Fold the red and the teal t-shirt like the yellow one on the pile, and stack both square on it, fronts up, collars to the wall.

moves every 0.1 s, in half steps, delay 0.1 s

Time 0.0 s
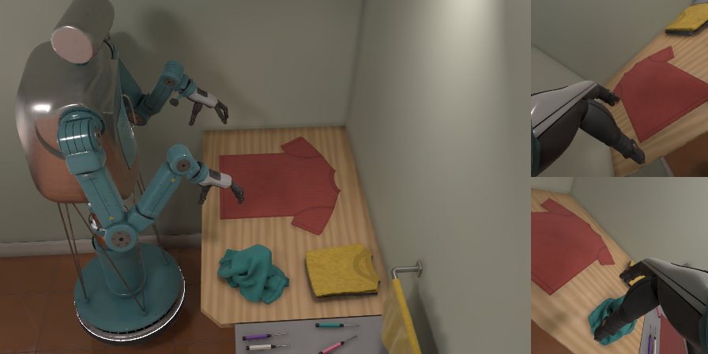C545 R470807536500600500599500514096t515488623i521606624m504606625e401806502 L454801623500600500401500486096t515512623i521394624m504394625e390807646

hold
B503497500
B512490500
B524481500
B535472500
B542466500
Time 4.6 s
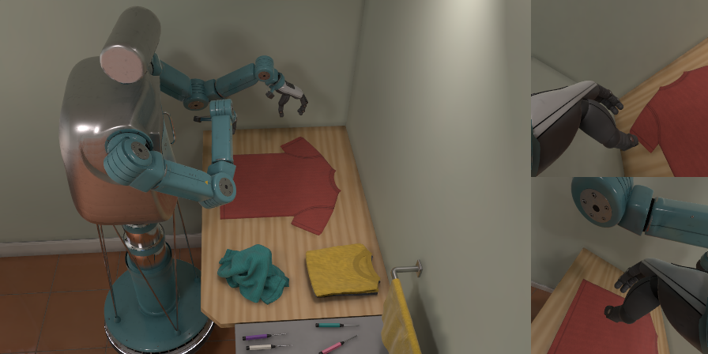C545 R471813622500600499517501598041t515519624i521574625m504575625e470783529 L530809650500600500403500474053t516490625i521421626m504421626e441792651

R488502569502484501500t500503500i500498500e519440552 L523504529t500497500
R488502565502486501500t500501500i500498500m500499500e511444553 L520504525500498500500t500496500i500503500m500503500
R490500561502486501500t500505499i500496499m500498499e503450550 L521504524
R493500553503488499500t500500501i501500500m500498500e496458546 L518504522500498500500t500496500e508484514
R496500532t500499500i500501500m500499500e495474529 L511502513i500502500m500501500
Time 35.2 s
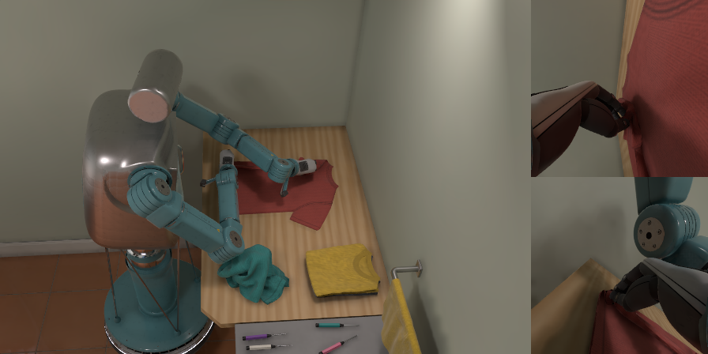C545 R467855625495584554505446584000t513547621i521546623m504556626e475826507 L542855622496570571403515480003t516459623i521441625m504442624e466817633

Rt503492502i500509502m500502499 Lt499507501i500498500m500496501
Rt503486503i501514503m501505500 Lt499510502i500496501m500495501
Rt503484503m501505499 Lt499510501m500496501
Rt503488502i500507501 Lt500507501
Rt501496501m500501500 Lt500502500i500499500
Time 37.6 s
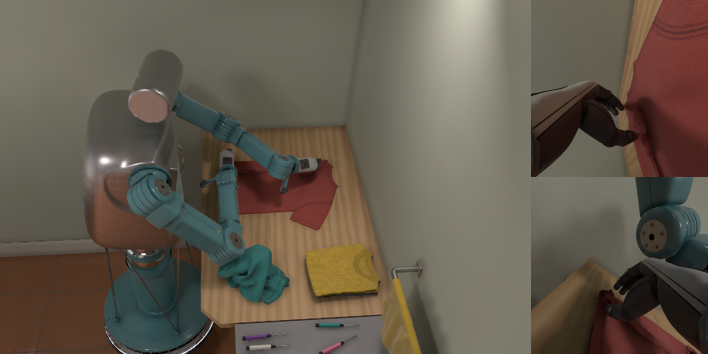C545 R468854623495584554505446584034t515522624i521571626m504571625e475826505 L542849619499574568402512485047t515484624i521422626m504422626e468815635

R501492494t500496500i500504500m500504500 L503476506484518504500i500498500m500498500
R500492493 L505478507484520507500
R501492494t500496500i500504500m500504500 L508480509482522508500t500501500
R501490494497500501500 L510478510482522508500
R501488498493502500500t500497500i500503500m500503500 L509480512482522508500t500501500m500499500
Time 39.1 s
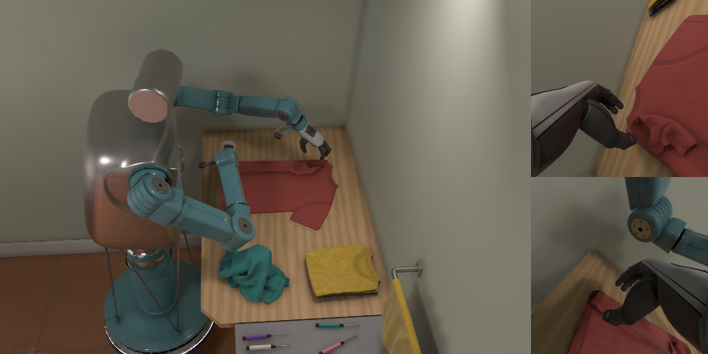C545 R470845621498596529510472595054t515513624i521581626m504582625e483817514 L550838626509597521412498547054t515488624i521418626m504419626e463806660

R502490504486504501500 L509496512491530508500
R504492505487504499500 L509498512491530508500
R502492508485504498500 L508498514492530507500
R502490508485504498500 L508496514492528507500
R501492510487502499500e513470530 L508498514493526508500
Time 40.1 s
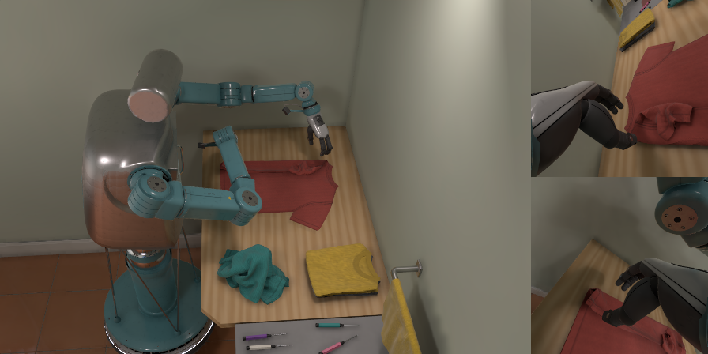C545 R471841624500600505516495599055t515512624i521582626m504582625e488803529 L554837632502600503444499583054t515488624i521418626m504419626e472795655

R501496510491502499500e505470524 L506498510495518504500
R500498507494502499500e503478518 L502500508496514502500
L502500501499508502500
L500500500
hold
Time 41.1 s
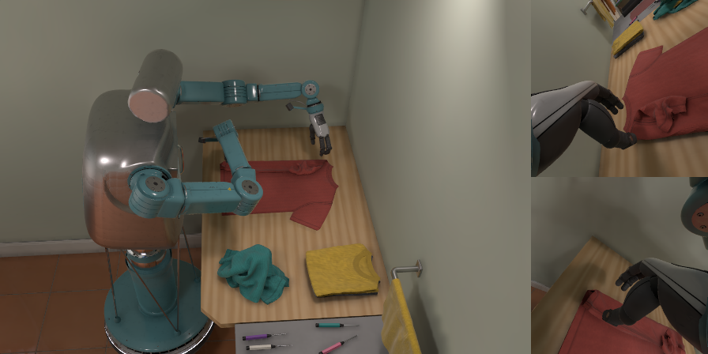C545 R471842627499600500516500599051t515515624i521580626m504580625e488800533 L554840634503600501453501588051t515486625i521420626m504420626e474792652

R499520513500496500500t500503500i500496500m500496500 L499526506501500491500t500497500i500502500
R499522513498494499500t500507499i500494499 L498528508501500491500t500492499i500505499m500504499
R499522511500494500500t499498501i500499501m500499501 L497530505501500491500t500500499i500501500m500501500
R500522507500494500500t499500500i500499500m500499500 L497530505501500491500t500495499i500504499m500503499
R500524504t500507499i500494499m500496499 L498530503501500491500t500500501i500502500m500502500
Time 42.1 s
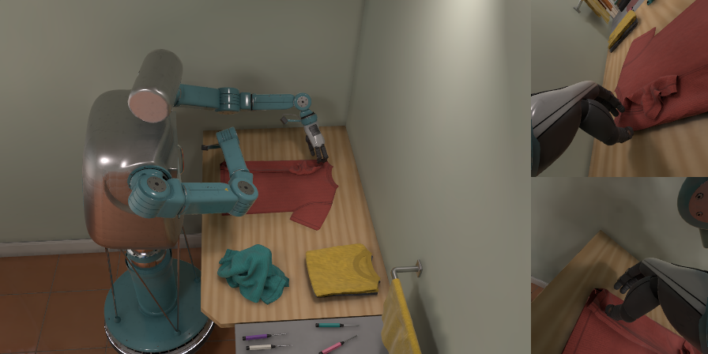C545 R471854631500600500511500599037t515522624i521573626m504574625e484804536 L554854636514599501453506588037t515478624i521427625m504426625e469802654

L502510501
L500504500
hold
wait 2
R500502500 L500502500
R500504500 L500504500
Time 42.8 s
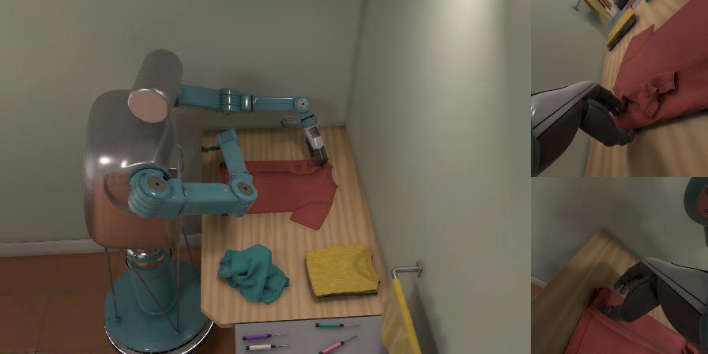C545 R471855631500600500511500599038t515521624i521573625m504573625e484805535 L554855636514599501453506588040t515481624i521426625m504426625e469802653

R500506500 L500506500
R500506500 L500506500
R500506500 L501506498
R500506500 L503506499
R500508500 L502506501
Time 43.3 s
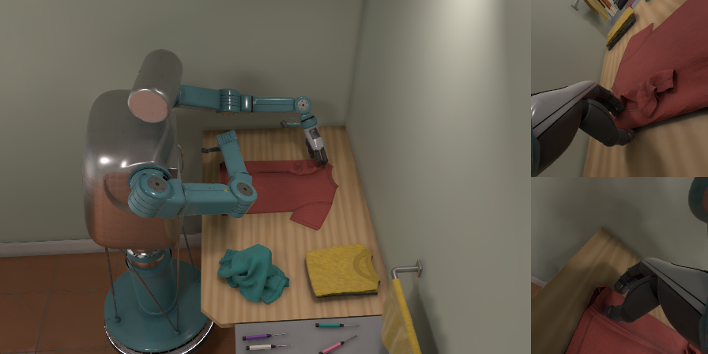C545 R471857631500600500511500599038t515521624i521573625m504573625e484805535 L555857636514599501453506588040t515481624i521426625m504426625e470802652

R500508500 L502506501
R500506500 L500506500
R500506500 L502506501
R500506500 L500506500
R500506500 L500504500
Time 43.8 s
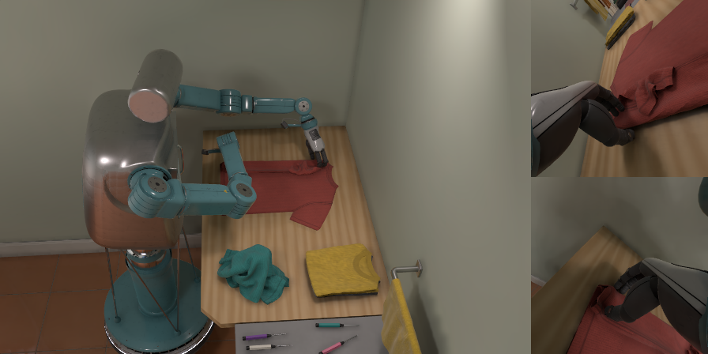C545 R471858631500600500511500599038t515521624i521573625m504573625e483806535 L555858636514599501453506588040t515481624i521426625m504425625e471802651

R500506500
R500506500 L502506501
hold
hold
hold
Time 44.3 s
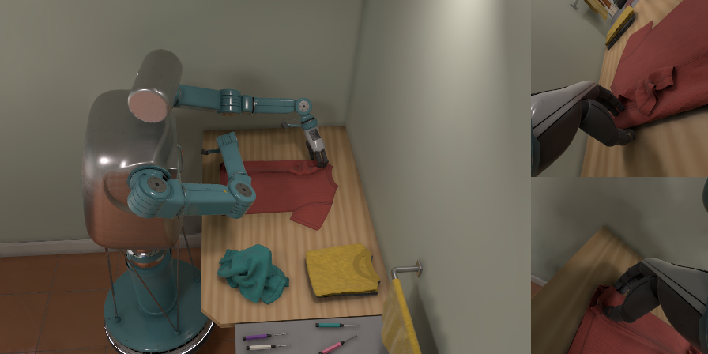C545 R471858631500600500510501599038t515520624i521573625m504573625e483806536 L555858636514599501453506588040t515481624i521426625m504425625e471801651

R501506498t501504500i500498500m500499500 Lt500498500
R500506496t501511498i500494499m500496499 L501506498t500492499i500504500m500502500
Rt502518496i500489498m500494498 L502504497t500487498i500507499m500504499
R500506496t502519495i500489497m500493498 L503504495t501482496i499511498m500506499
R500504496i500491498m500494499 L502504497t501487497m500505499
R500502496t501508498 L502504497t501489497i500509498m500506499
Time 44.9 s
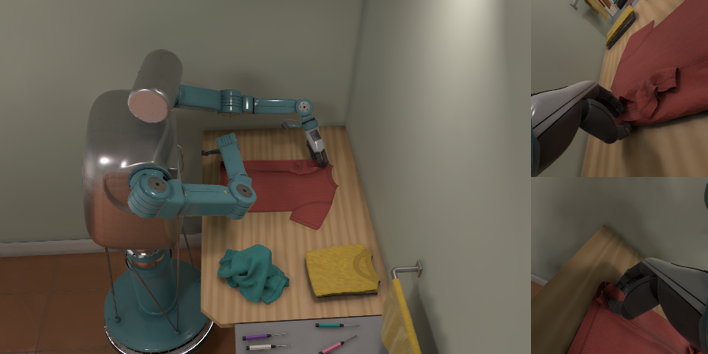C545 R471859630500600499511501599010t516538620i521561623m504566623e483807535 L555858635514599501453506588017t516465621i521435624m504431624e471801650

R500502496i499496500m500497500 L502504497t500493499i500507499m500505500
R500504496t500504500i499496500m500497500 L502504497t500495499i500506499m500504500
R500504496t500505499i500495499m500496499 L502504497t500495499i500506499m500504499
R500504496t501506499i500495499m500495500 Lt500495499i500506499m500504499
R500506496i500494498 L502506497m500504499
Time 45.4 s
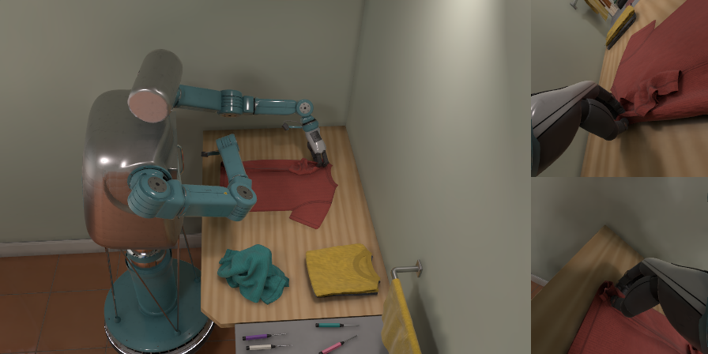C545 R471859629500600500511500599005t516541620i521559624m504563624e484807533 L556859634514599501453506588004t516458620i521442623m504437623e472801649

R499506495t501506498m501496499 L502506497t500495499i500505499
R500506493t501507498i500492498m501495499 L502504497t501494498i500505499m500503500
R500506493 L502506497t501493498i500505499
R501506494 L503506495m500503500
R501508494t501508497i499491497m500495498 L503506495t501492498i499506499
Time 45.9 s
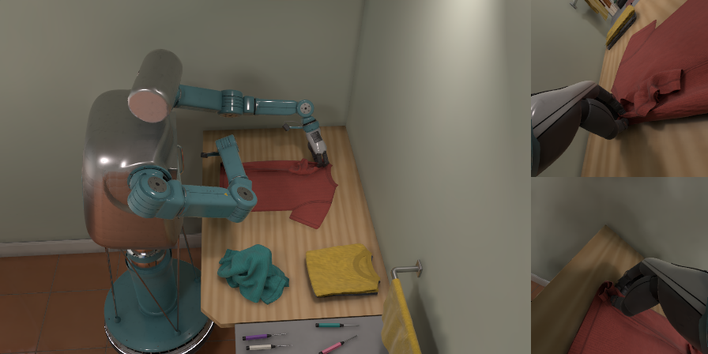C545 R471859628500600500511500599004t516542621i521559624m505561625e484807532 L557859633514599501453506588001t516459621i521444623m504441623e473800648

R501508494 Lm501503499
L501506498t501491497i499507498m501503500
L501506498t501490497
R501506498
Lt501489496i500508497m500503499
hold
Lt501489496
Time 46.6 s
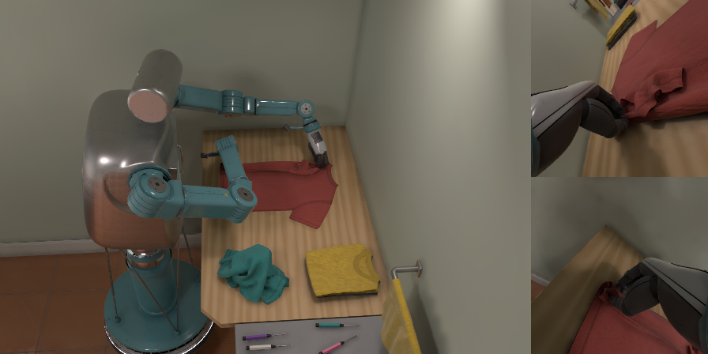C545 R471859627500600500511500599003t516542621i521559624m504561624e484807532 L557858633514599501453506588000t516459622i521444624m505444624e473800647

R502508497 L500504500
hold
L500506500
R501506498
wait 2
R501490489500498500500 L500492493503500499500
R503476483503498499500 L499478486506500497500
R502466480505500499500 L500468479506498497500i500509497
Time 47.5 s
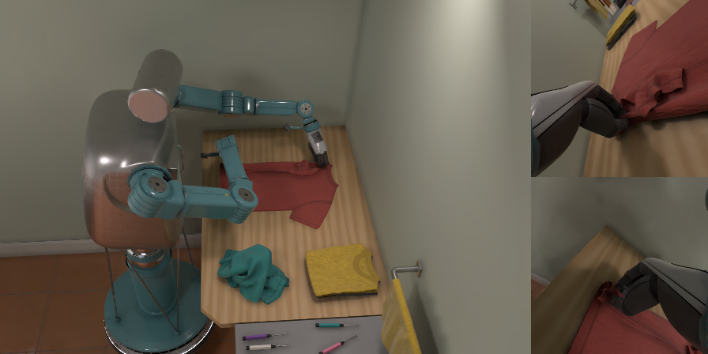C545 R471857625500600501510499600003t516542621i521559624m504560624e486807530 L557857631515599503453504588000t516458622i521444624m505444623e471802649

R501462482506500501500 L500464479506498497500
R502464480506500501500 L502466480505500499500t501489496
R503466479504500500500 L502466480505500499500m500502500
R501466478504500500500 L501466478505500499500
R500466479504500500500 L500468479505498496500
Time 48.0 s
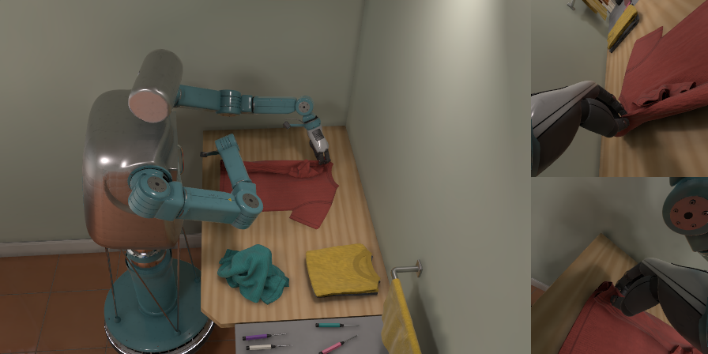C545 R471847620500600506510494599003t516542621i521559624m504560624e489805523 L557847626517598508452500588000t517458622i522444624m505445624e470802652

R501468478504500500500 L501468478505498496500t500488495i499510497m500503499
R501470478504500500500 L501470478505500499500
R502472476506500501500 L501470475505500499500
R501472475506500501500 L502472473506500497500t501487495i499510496
R501474475504500500500 L502472476506498497500
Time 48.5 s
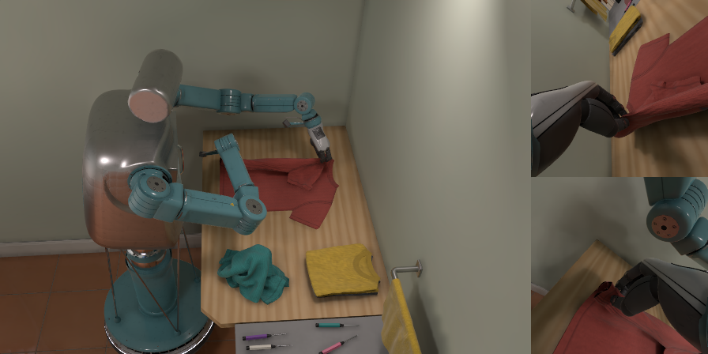C545 R472839614499599511510489599003t516542621i521559624m504560624e492804516 L558839620519597514451497587000t516459623i521444625m505446624e471801652

R501474475504500500500 L503474474
R502476473506500501500 L502476473504498498500
R503478471506500501500e510490467 L502478473506500497500
R502480473504500500500 L500478472506500497500m500503499
R502480473504500500500 L503480471505498499500
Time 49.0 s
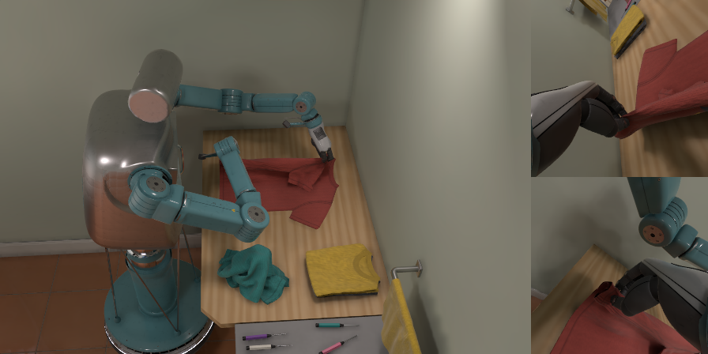C545 R472833608499599516510484598003t516542621i521559624m504560624e494802508 L558833614521596519450494587000t516459623i521444625m505446624e473799649

R500482472504500500500 L503484471505498499500
R501484470506500501500 L501484470506498497500
R503488471 L501486470505500496500i499510496
R503490471504498500500 L503488471505500496500
R503490471504500500500 L503490471505498499500
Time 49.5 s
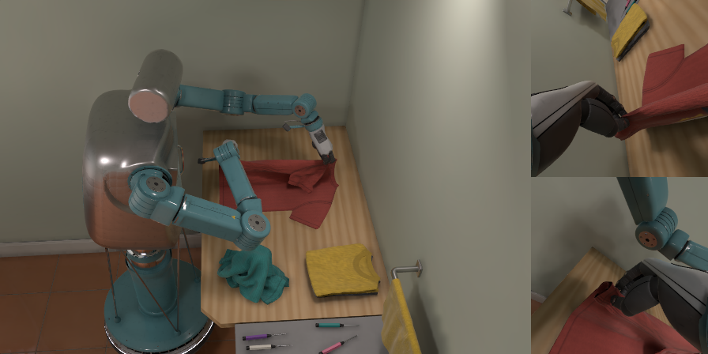C545 R473829600499598521510480597003t516542621i521559624m504560624e494801499 L559829606524594524449491586000t516459623i521444625m504446624e475797646

R502492469506500501500 L502492469505498499500
R502494469506500501500 L501496470506498497500
R502496473504500500500 L500498472
R500498484503500499500 L501498482
L501498494501500498500
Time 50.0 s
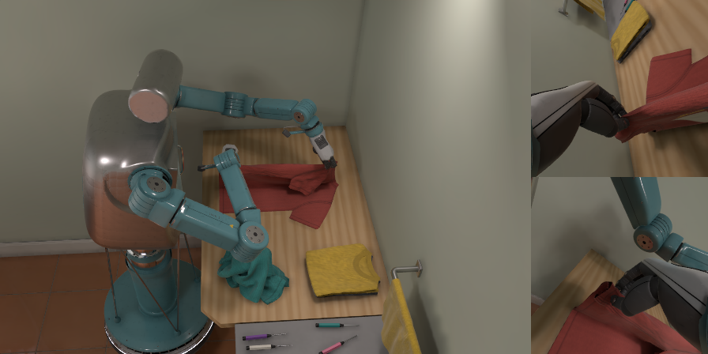C545 R473828594498597525510475596003t516542621i521559624m504560624e493802490 L559828599525593528448489585000t516459623i521444625m504446624e477796641

hold
hold
hold
hold
hold
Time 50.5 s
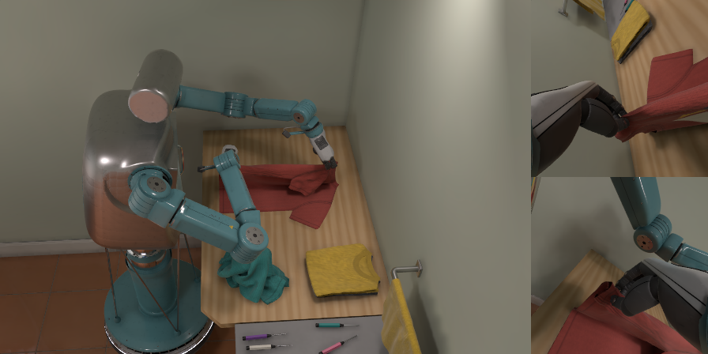C545 R473828594498597525510475596003t516542621i521559624m504560624e493802490 L559828599525593528448489585000t516459623i521444625m504446624e477797641

hold
hold
hold
hold
hold
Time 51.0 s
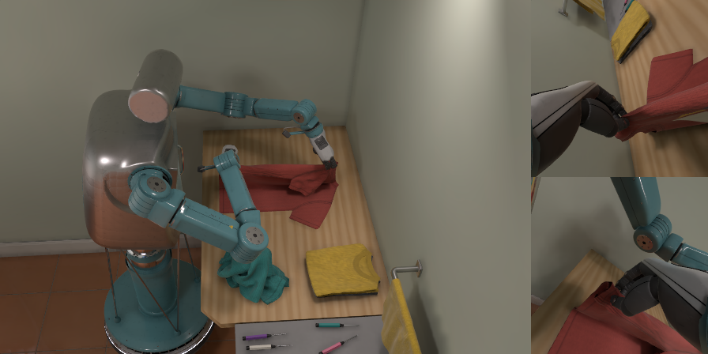C545 R473828594499597525510475596003t516542621i521559624m504560624e493802490 L559828599525593528448489585000t516459623i521444625m504446624e477797641

hold
hold
R500502488504500500500 L501502489502500501500
R501504478506500501500 L501504478504500500500
R502506469506500501500 L501508470505498499500
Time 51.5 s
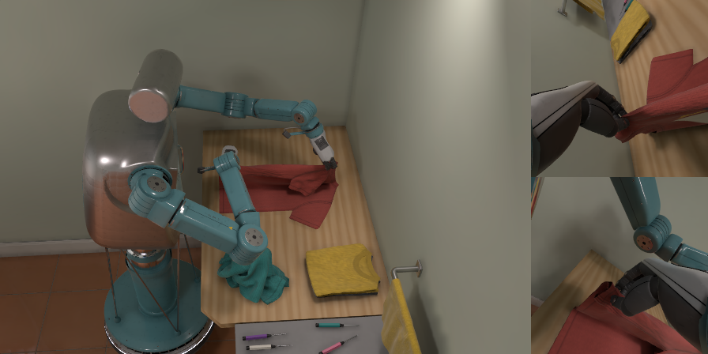C545 R473828592498596527510473596003t516542621i521559624m504560624e492803487 L559828597525592529448487584000t516459623i521444625m504446624e477796640

R502510469506500501500 L501510470505498499500
R503514471506500501500 L503514471506498497500
R503516471504500500500 L503516470
R501518470504500500500 L502518469504498498500
R501518470506500501500 L501518470505498496500
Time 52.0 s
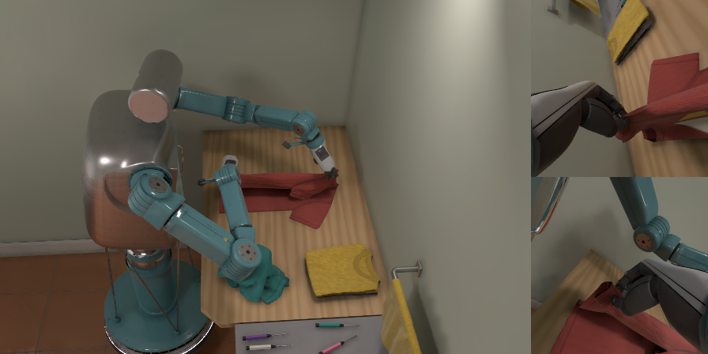C545 R474831584498595532510468594003t516542621i521559624m504560624e487805475 L560832590526590534446485583000t516459623i521444625m504446624e478797633

R501520470506500501500 L501518470506498497500
R503520471504500500500 L502520473506498497500
R502522473504500500500 L502520473506498497500
R502522473504500500500 L502522473
R502522473506500501500 L502522473504500498500
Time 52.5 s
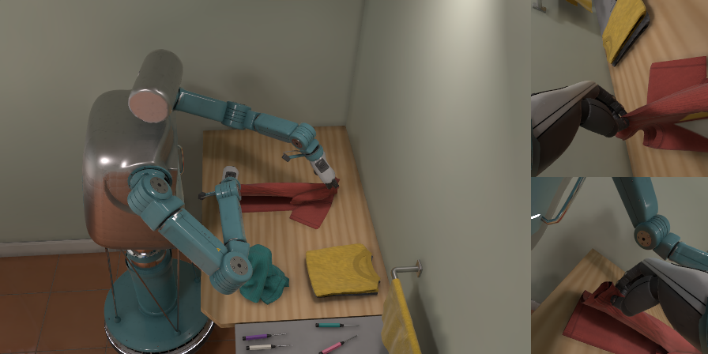C545 R474837577497593537511464593003t516542621i521559624m504560624e480805465 L560837583528588539444482581000t516459623i521444625m504446624e479798627

R503522474507500500500 L502524473506498497500e502498476
R503524474 L502526473506498497500e503492479
R501526475504500500500 L502524476505498496500e505488480
R502526476506500501500 L502524476504498498500e505488480
R501526475506500501500 L500524477504498498500e506488478
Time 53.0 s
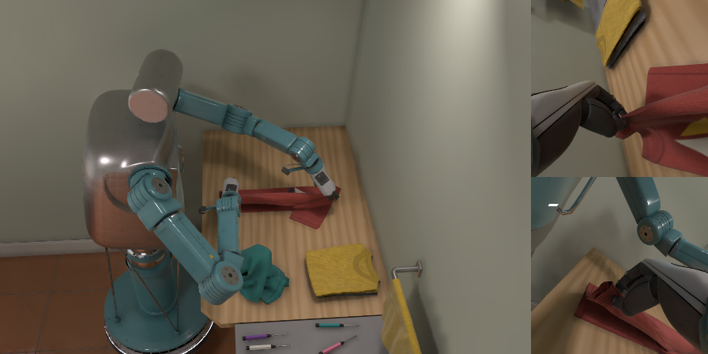C545 R474843570497591542511459590003t516542621i521559624m504560624e474804457 L561843576530585544442479579000t516459623i521444625m504446624e479796621

R502524476504500500500 L500526477505498499500e503488474
R501524478504500500500 L501524478506498497500e503486471
R500526479506500501500 L501526478e502488469
R502526480506500501500 L502524480504498498500e500490468
R502526480504500500500 L502524480506498497500e499492465
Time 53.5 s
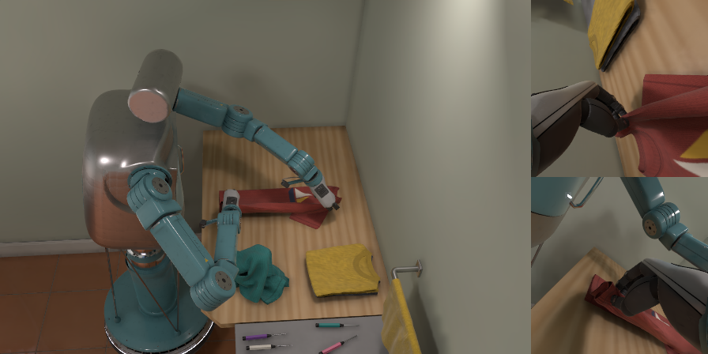C545 R475849565496589546511454588003t516542621i521559624m504560624e470802451 L561849571530582548440477577000t516459623i521444625m504446624e480793613

R502526480504500500500 L500526479506498497500e497494461
R501526482504500500500 L501526482505498496500e495500460
R500522484504500500500 L502522485504498498500
R500516488504500500500 L501516491
L500506496
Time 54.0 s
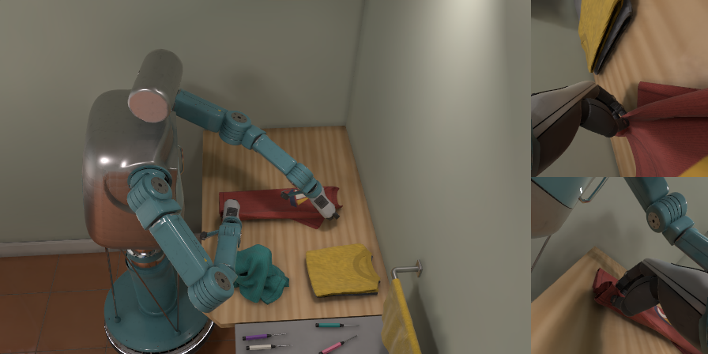C545 R475855561496586550511451586003t516542621i521559624m504560624e470799450 L561855567531579552439475575000t516459623i521444625m504446624e478792603

hold
hold
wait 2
R498498499 L500498496
R500496496 L501494491498500499500
R500494493 L501492487496500500500
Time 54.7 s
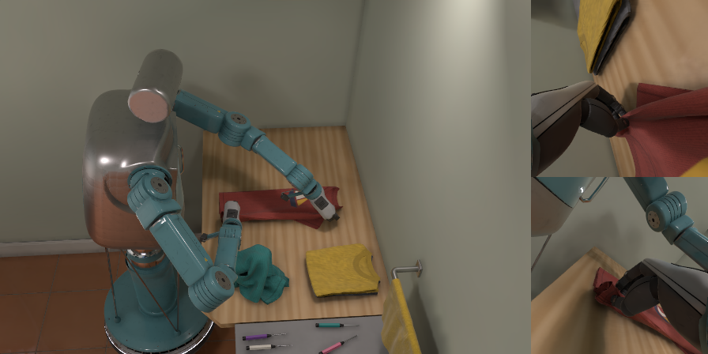C545 R475855560496586550511450586003t516542621i521559624m504560624e470799449 L561855566531580552439475575000t516459623i521444625m504446624e478792603

R500494493 L501492487494500499500
R501496491 L502494485494500499500
R501498489 L502494485494500499500
R501500489 L501496482493500500500
R501500491 L501498482493500500500
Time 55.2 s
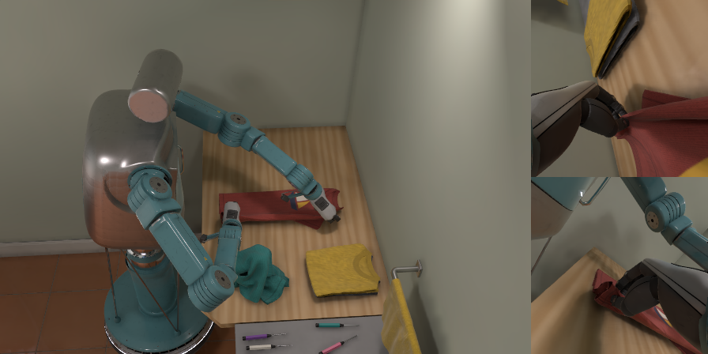C545 R475854558496586550511450586003t516542621i521559624m504560624e470796448 L561853562532582548438480576000t516459623i521444625m504446624e478792601

R501502491 L501502482494500499500
R501502491 L500504484494500499500
R501504491 L500506484494500499500
R501504491 L501506487496500500500
R500506493 L500508488496500500500
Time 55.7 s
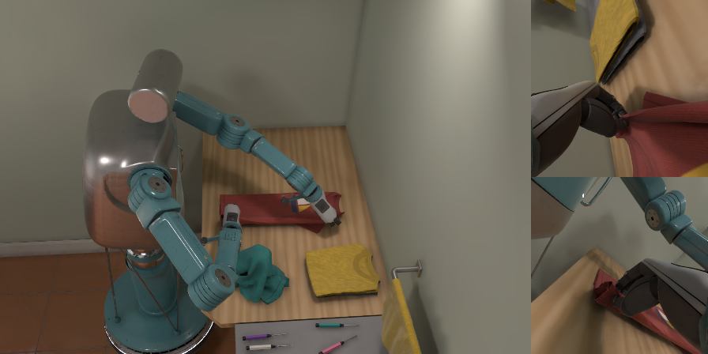C545 R476855556496586550511450586003t516542621i521559624m504560624e471793447 L561854558532584543438484577000t516459623i521444625m504446624e476792597

R501506494 L500506488496500500500
L501504494
hold
hold
L500500500
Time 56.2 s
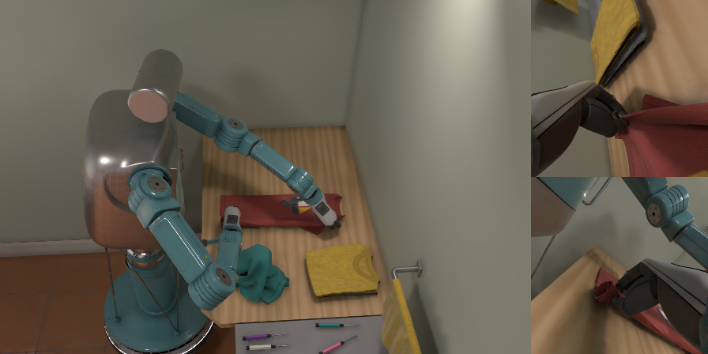C545 R476856555496586550511450586003t516542621i521559624m504560624e471793447 L562855556532585541438486577000t516459623i521444625m504446624e476791595

hold
R499500502
R498500503 L500500504 B500498500
R498500508 L499500511 B500495500
R498500512 L498500515 B500493500
R496500519 L499500518 B500491500
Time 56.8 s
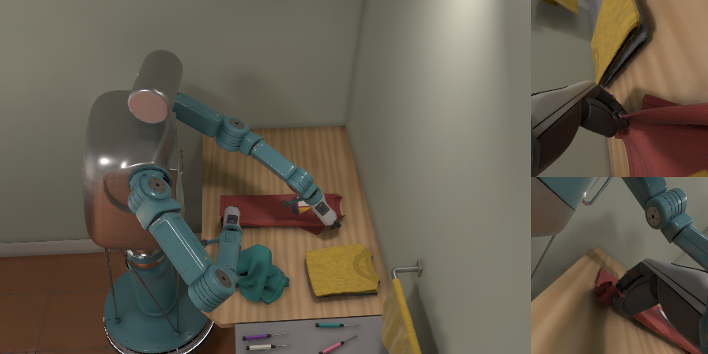C545 R476856555496586550511450586003t516542621i521559624m504560624e471795446 L562855556532585541438486577000t516459623i521444625m504446624e477793598

R496500523 L497500521 B500490500
R498500524 L498500524 B500488500
R497500526 L497500529 B500487500
R495500529 L497502530 B500486500
R496500532 L494502531 B500485500
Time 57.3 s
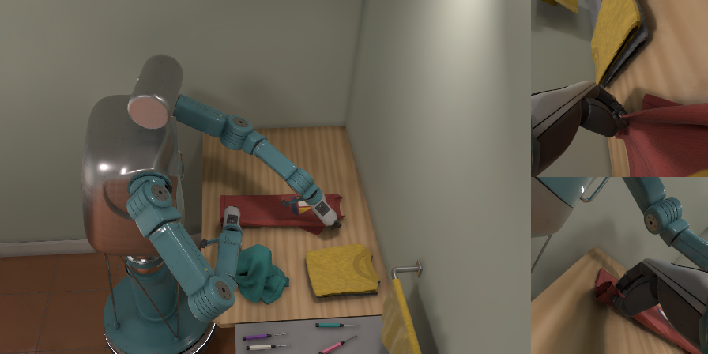C545 R475856555496586550511450586003t516542621i521559624m504560624e470802442 L562855556532585541438486577000t516459623i521444625m504446624e480795602

R496500532 L496500532 B500484500
R495500529 L496500532 B500484500
R495500529 L497500530 B500485500
R497500530 L497500530e502498536 B500486500
R497500529 L496500528 B500487500
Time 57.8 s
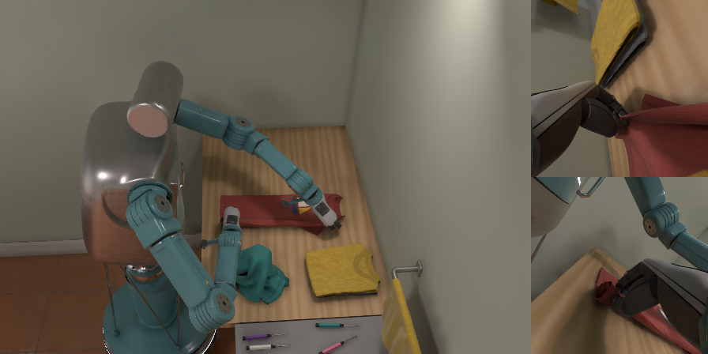C545 R475856555496586550511450586003t516542621i521559624m504560624e471811440 L562855555532585541438486578000t516459623i521444625m504446624e482796604

R498500524 L497500526 B500488500
R495500520 L497500521 B500490500
R496500519 L497500517 B500492500
R498500515 L499500513 B500494500
R499500509 L499500509 B500495500
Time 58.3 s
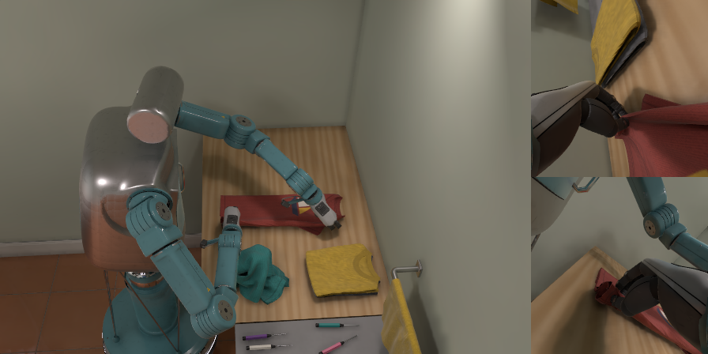C545 R476856555496586550511450586003t516542621i521559624m504560624e471815439 L562855556532585541438486577000t516459623i521444625m504446624e482796605

L500500504
hold
hold
R501490503 L501492503
R500480504 L500482504
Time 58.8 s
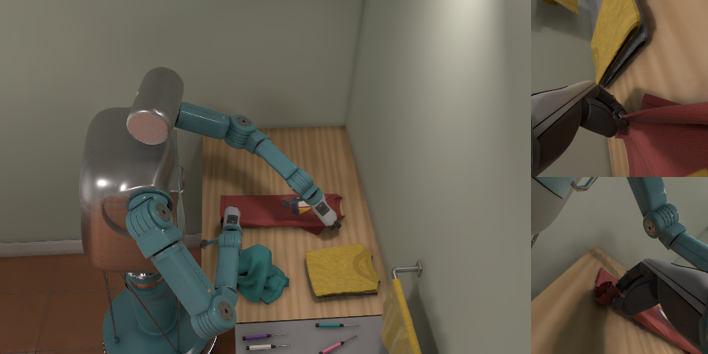C545 R476855555496586550511450586003t516542621i521559624m504560624e472815439 L562855556532585541438486577000t516459623i521444625m504446624e482796605

R498474508 L498474508
R498474508 L499474511
R499472509 L500474512
R500470512 L499472511
R499470513 L498470512
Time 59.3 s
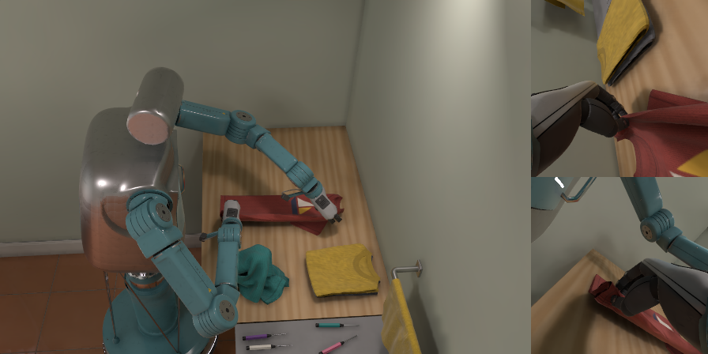C545 R475848557496586550511451586003t516542621i521559624m504560624e473815440 L561848558532585541438486577000t516459623i521444625m504446624e483794609

R499468513 L499470513
R499468513 L501470514
R498470515 L500470516
R499472518498498503500 L498468520499502502500
R500472521494496506500 L498468520498502503500
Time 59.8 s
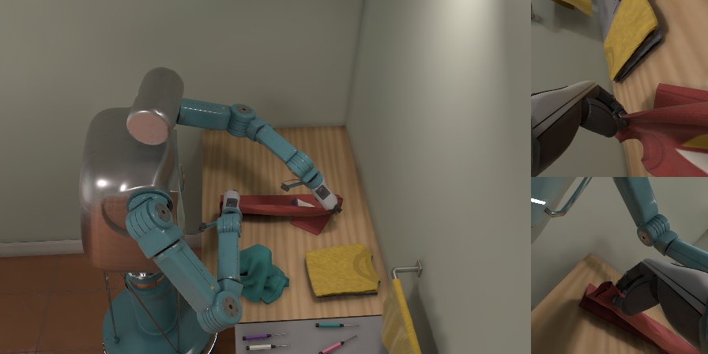C545 R475840561495587550511451586003t516542621i521559624m504560624e476816444 L561840562532586541439486578000t516459623i521444625m504446624e483790614

R500474521493494508500 L499468522494504506500
R499476522493494508500 L499470522492506507500
R499476525491494508500 L500470528491508508500
R501476526491494508500 L500470528492508509500
R501478526492494509500 L500472528492506509500
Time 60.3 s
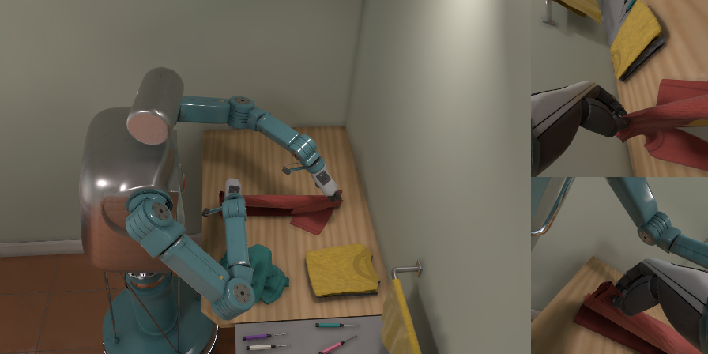C545 R475834567487589543510458590003t516542621i521559624m504560624e485811453 L561832568529590533444487582000t516459623i521444625m504446624e482787621

R499480525492494509500 L498472527493506508500
R498480527492494509500 L498474527493506508500
R498480527493494508500 L498474527494504506500
R498482527 L499474525
R498484527 L498474524e496482519
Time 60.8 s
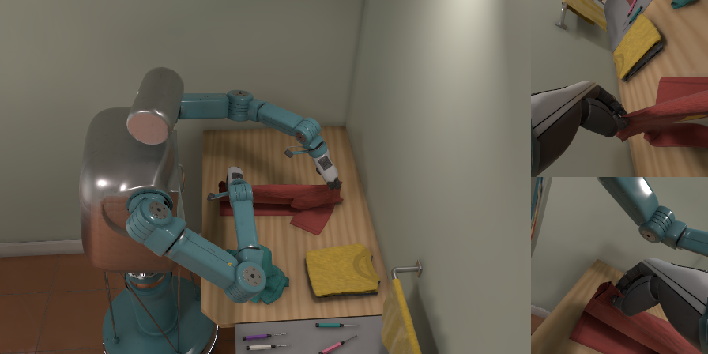C545 R474829573478591536508464593003t516542621i521559624m504560624e492807463 L560825575525593527448489585000t516459623i521444625m504446624e481784626

R498484527 L499478522e496482519
R497484529 L499480522
R498486527 L499482522
R497486526 L498480520
R496488523 L497482517
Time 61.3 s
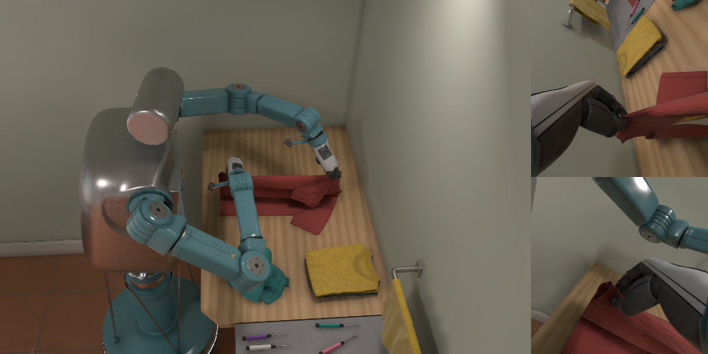C545 R474825580478591536508464593003t516542621i521559624m504560624e494807471 L559820581525593528448489585000t516459623i521444625m504446624e480781631

R498490520 L498486515
R500494512 L501492510
R500498504
hold
hold
